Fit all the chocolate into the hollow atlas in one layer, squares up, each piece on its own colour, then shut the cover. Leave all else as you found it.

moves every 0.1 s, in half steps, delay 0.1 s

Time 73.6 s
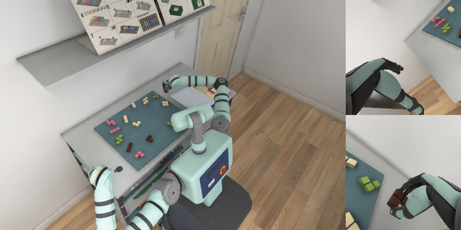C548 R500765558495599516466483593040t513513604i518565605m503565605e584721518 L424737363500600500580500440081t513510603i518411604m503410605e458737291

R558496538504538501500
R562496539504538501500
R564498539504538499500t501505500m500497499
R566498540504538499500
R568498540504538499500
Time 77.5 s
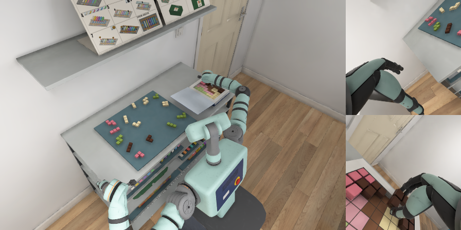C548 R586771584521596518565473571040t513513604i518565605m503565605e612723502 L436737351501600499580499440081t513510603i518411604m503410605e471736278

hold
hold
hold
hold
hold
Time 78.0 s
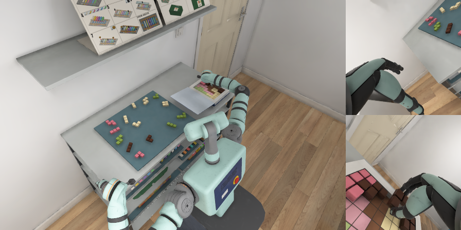C548 R587770583520596518565473571040t513513604i518565605m503565605e613723502 L438737350500600500580500440081t513510603i518411604m503410605e471737278

hold
R505502495
R505510495502498502500
R503514496
R502516498
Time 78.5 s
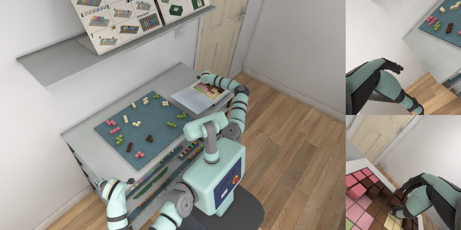C548 R588772583519596519565473571040t513513604i518565605m503565605e614723502 L438737350500600500580500440081t513510603i518411604m503410605e471737278

R502514500
R500510500
R502504498
R506500499
hold
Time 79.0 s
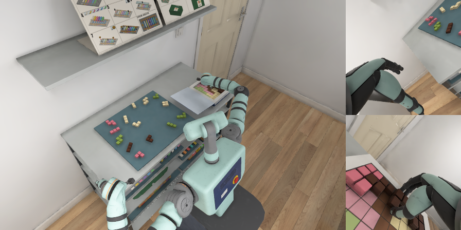C548 R588776583519596519565473571040t513513604i518565605m503565605e613724502 L438737350500600500580500440081t513510603i518411604m503410605e471737278

Rt501506500
hold
hold
Rt500503500i500499500m500499500
Rt499500500i500499500m500500501
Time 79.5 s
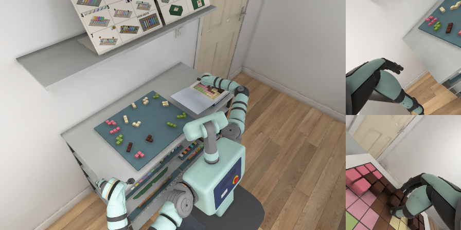C548 R588776583519596519565473571040t513513605i518565605m503565605e613724502 L438737350500600500580500440081t513510603i518411604m503410605e471737278

Rt500499500i500501500m500501500
Rt500498500i500502500m500502500
hold
hold
R500490498i500501500m500501500
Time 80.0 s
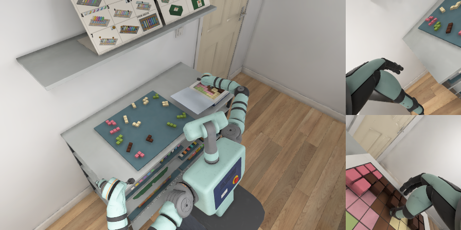C548 R588776583519596519565473571044t513510605i518567605m503567605e613724502 L438737350500600500580500440081t513510603i518411604m503410605e471737278

R499478496
R499478496
R500486498i500501500
R502494498
Rt500501500
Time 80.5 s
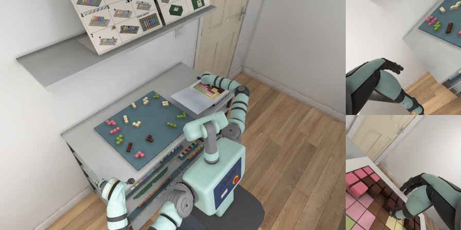C548 R588773583519596519565473571045t513510605i518568605m503567605e614723502 L438737350500600500580500440081t513510603i518411604m503410605e471737278

hold
hold
R496472497
R487448492500496502500t500499499i500501500m500502500
R457450479498484502500
R425464465497472504500t500498500i500502500m500502500
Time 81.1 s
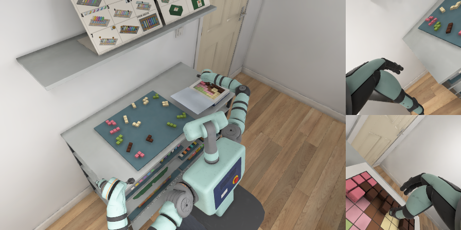C548 R583765581517597519561474575046t513510604i518568605m503569605e614721501 L438737350500600500580500440081t513510603i518411604m503410605e471737278

R410476458495466503500
R406486454495466503500t500498500i500502500m500502500
R407492452495466503500
R409494450495466503500t500498500i500502500m500502500
R412496447493466503500e473490506
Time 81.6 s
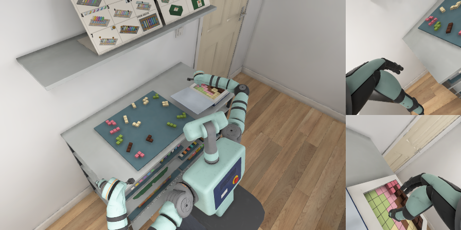C548 R557762569508598520534479591051t513508604i518571605m503571605e611720502 L438737350500600500580500440081t513510603i518411604m503410605e471737278

R412496443493468503500t500498500i500502500m500502500e473492506
R415496441493468503500e470498507
R415498439494468501500t500498500i500502500m500502500
R417498437496468501500
R420498436496468501500t500498500
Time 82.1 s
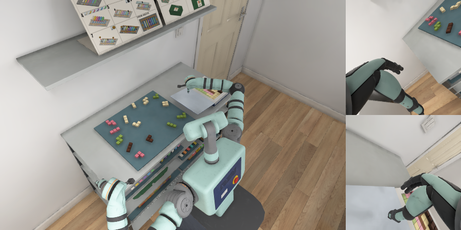C548 R532762552502599516505484599056t513506604i518573605m503573605e603719504 L437737350500600500580500440081t513510603i518411604m503410605e471737278

R422496432494470501500
R425496428494470501500t500498500i499502500m500502500
R425498427494472501500
R428496423496472501500i500502500
R432496422496472499500t500499500e449492502
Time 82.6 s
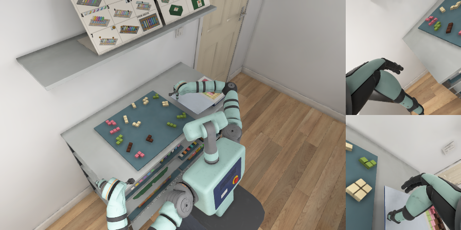C548 R508762530498599511474489596060t513504604i518576605m503575605e592719505 L437737350500600500580500440081t513510603i518411604m503410605e471737278

R434498420494474499500
R437498416494474499500
R439496415496474499500
R444496413496476499500
R446498412496478499500
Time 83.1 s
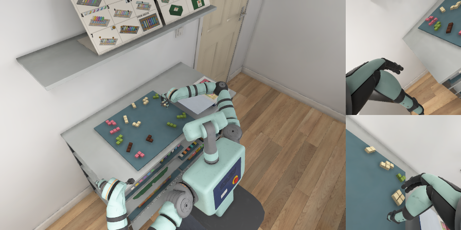C548 R491762509497600507453493588060t513503604i518576605m503575605e577717504 L437737350500600500580500440081t513510603i518411604m503410605e471737278

R449498408496478499500
R453496407496480499500
R455496405496480499500
R457496406496480499500
R461496404496482499500
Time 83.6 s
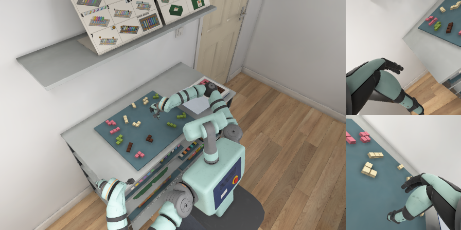C548 R477762483498600503437496578060t513503604i518576605m503575605e560716499 L437737350500600500580500440081t513510603i518411604m503410605e471737278

R466498403498484500500
R468498401498484500500
R470496400498484500500
R473496398498486500500
R477500399496486499500
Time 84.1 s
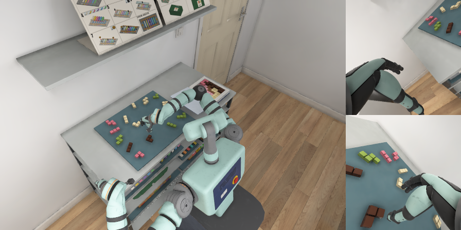C548 R467762455499600502426498567060t513503604i518576605m503575605e542713487 L437737350500600500580500440081t513510603i518411604m503410605e471737278

R479502397496488499500
R482506400498488500500
R485514406498490500500
R490522417498492500500
R495528444
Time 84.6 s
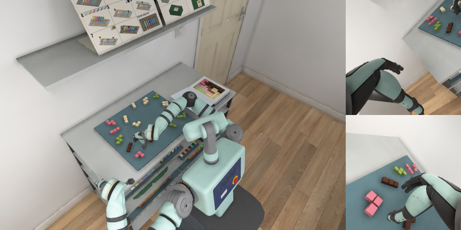C548 R461766429500600500420500560060t513503604i518576605m503575605e529713472 L437737350500600500580500440081t513510603i518411604m503410605e471737278

R500530474
R501518492500498502500
R502504498
hold
hold
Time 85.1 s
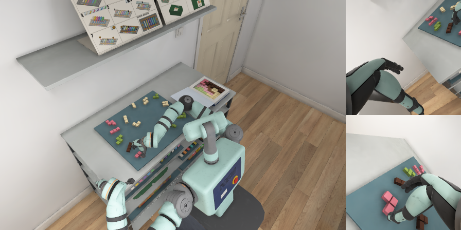C548 R460771425500600500419500558060t513503604i518576605m503575605e526716469 L437737350500600500580500440081t513510603i518411604m503410605e471737278

hold
hold
R504496503
R506496503
hold
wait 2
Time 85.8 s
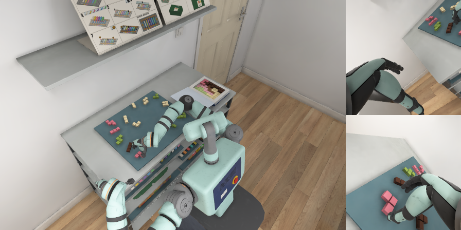C548 R461771425500600500419500558060t513503604i518576605m503575605e527715470 L437737350500600500580500440081t513510603i518411604m503410605e471737278

R502516498t500505500i500494500m500495500
R503536496500500498500
R504534499t500505500m500495500
R504524501t500503500i500498500m500499500
R504514501t500505500i500497500m500498500
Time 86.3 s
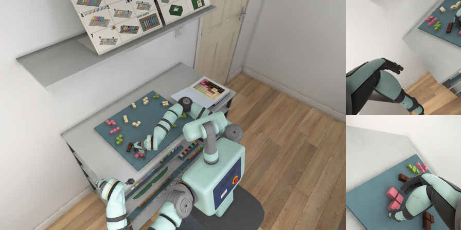C548 R461778425501600500419500559049t513509604i518570605m503570605e525719469 L437737350500600500580500440081t513510603i518411604m503410605e471737278

R504508501t500501500i500498500m500499500
Ri500501500
Ri500501500
R502498500t500502500i500497500m500497500
Rt500505500i500495500m500495500
Ri500495500m500495500
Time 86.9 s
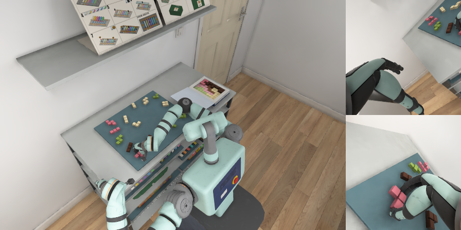C548 R461780425501600500419500558043t513511605i518566605m503567605e525720470 L437737350500600500580500440081t513510603i518411604m503410605e471737278

Rt500504500i500495500m500495500
Rt500501500i500499500m500499500
Rt500505500i500498500
hold
Rt500506499m500498499
Ri500496499
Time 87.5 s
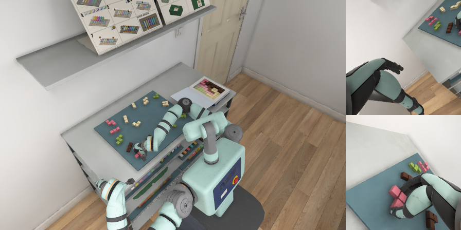C548 R461780425501600500419500558040t513513605i518565605m503565605e525720470 L437737350500600500580500440081t513510603i518411604m503410605e471737278

hold
Ri500496500
R502492498
R504470501
R503446509
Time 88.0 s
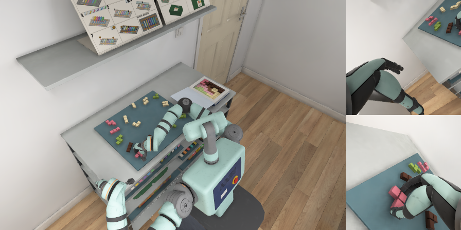C548 R461777425501600500419500558040t513513604i518565606m503565605e525719470 L437737350500600500580500440081t513510603i518411604m503410605e471737278

R504434537500500502500
R505434568500502502500
R507450590502502502500e541500556
R509468601503502505500e547510561
R511482605e551512559
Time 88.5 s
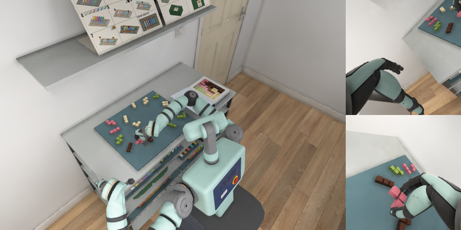C548 R462763447498600501420498559040t513513604i518564606m503565605e536715482 L437737350500600500580500440081t513510603i518411604m503410605e471736278

R515488606502502502500e551522557
R519492605504502503500e554524554
R523496605504502503500e557520548
R525498606503502505500
R529498604503502505500
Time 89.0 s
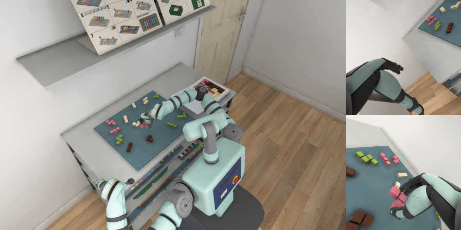C548 R468762477495600503421494560040t513513604i518564606m503565605e553720496 L437737350500600500580500440081t513510603i518411604m503410605e471737278

R533498603504502503500
R536496601504502503500
R540496602503504505500
R542496600
R546498597502502502500
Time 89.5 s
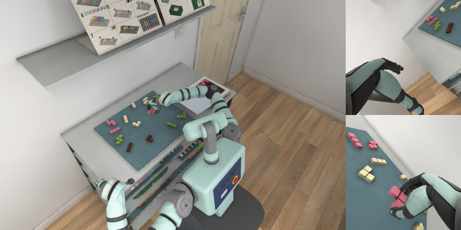C548 R478762505492600506422491562040t513513604i518564606m503565605e571725505 L437737350500600500580500440081t513510603i518411604m503410605e471737278

R551498594503502505500
R555498593503502505500
R558496591504502503500
R562498590504502503500
R565498586503504505500
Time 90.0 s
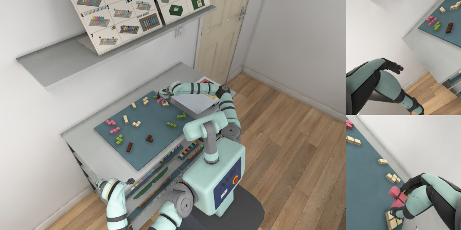C548 R492762529489599508423486563040t513513604i518564606m503565605e590727507 L437737350500600500580500440081t513510603i518411604m503410605e471737278

R569498585
R571496583504502503500e554498495
R574496577503502505500e552494493
R579496574e548498492
R581498573502502502500e542498491
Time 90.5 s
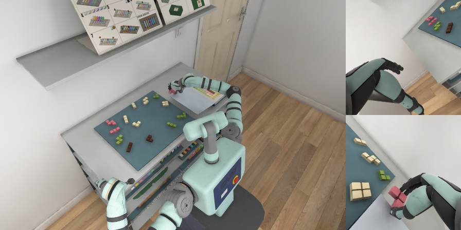C548 R514762553486598511425482564040t513513604i518564606m503565605e605727505 L438737350500600500580500440081t513510603i518411604m503410605e471737278

R581498571504502503500
R584496567504502503500t501506500i499497499
R587498563504502503500
R589498560504502503500
R590498558504502503500
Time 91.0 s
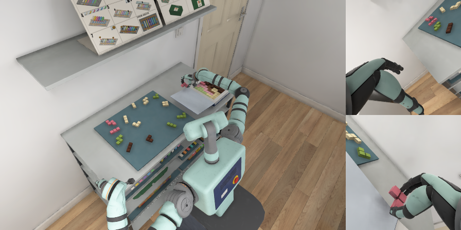C548 R536762570483598514427478565040t513513605i517565605m503565605e617726501 L438737350500600500580500440081t513510603i518411604m503410605e471737278

R592502556502502502500
R593506552502502502500
R588512545504502503500
R578518540504502503500
R555526525
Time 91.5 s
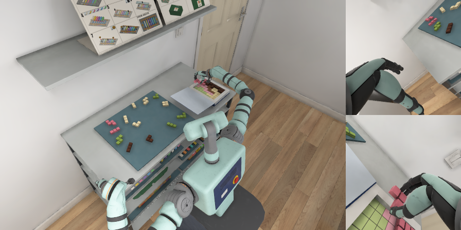C548 R562766584480597516429475566040t513513605i517565605m503565605e622727499 L438737350500600500580500440081t513510603i518411604m503410605e471737278

R529528511
R511518504
hold
hold
hold
hold
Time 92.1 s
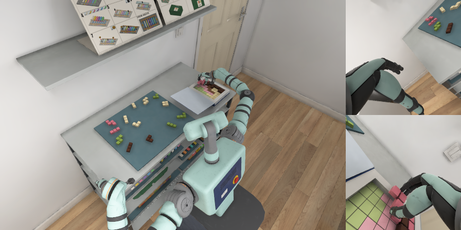C548 R564770586481597516429475566040t513513605i517565605m503565605e623729499 L438737350500600500580500440081t513510603i518411604m503410605e471737278

hold
R501496496
R499496494
hold
Rt499505499m501498500
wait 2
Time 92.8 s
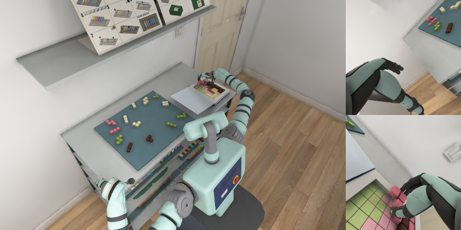C548 R564770585481597516429475566040t513513605i517565605m503565605e623729499 L438737350500600500580500440081t513510603i518411604m503410605e471737278

R502504498502502500500
R502512498504502503500
R502514498
R502516498
R500514498
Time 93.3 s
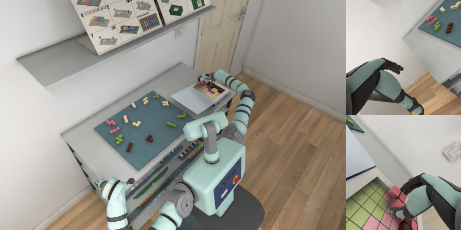C548 R564773585480596518430473566040t512513604i517565605m504565605e624730499 L438737350500600500580500440081t513510603i518411604m503410605e471737278

R500510498
R502504502
R501500504
R502498502
hold
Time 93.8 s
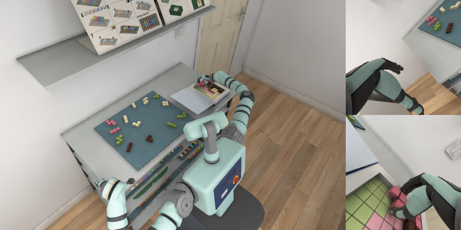C548 R564776586480596518430473566040t512513604i517565605m504565605e623731500 L438737350500600500580500440081t513510603i518411604m503410605e471737278

hold
Rt501504500i501497500m500499500
Rt500501500i500499500
Rt500499500i500501500m500501500
R500496498t500499500
Rt500498500i500502500m500502500
